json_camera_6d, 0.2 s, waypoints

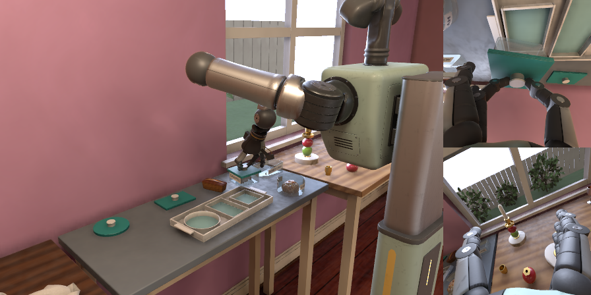R 672 -148 1624, -61 -16 78, 77 11 62, 126, tips 0 -75 145, 23 74 147, 0 74 147, -23 74 147. L 89 70 1405, -27 74 61, -77 22 -60, 22, tips 0 21 144, 23 -78 146, 0 -18 145, -23 -78 145. Base. Camera 631, -1 -95 -30
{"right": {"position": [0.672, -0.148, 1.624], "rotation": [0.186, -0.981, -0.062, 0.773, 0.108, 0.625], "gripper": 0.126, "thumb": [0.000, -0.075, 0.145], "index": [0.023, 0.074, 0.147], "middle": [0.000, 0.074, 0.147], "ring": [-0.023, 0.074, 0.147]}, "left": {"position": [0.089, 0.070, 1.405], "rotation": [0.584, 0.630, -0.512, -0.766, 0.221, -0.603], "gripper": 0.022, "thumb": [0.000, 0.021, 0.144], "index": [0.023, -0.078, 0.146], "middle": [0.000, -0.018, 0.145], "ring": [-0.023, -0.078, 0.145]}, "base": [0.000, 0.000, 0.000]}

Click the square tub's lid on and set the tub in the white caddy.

{"right": {"position": [0.672, -0.148, 1.624], "rotation": [0.187, -0.981, -0.062, 0.773, 0.108, 0.625], "gripper": 0.126, "thumb": [0.000, -0.075, 0.145], "index": [0.023, 0.074, 0.147], "middle": [0.000, 0.074, 0.147], "ring": [-0.023, 0.074, 0.147]}, "left": {"position": [0.097, 0.091, 1.385], "rotation": [0.691, 0.617, -0.375, -0.641, 0.285, -0.713], "gripper": 0.008, "thumb": [0.000, 0.001, 0.136], "index": [0.023, -0.078, 0.146], "middle": [0.000, 0.011, 0.131], "ring": [-0.023, -0.078, 0.145]}, "base": [0.000, 0.000, 0.000]}
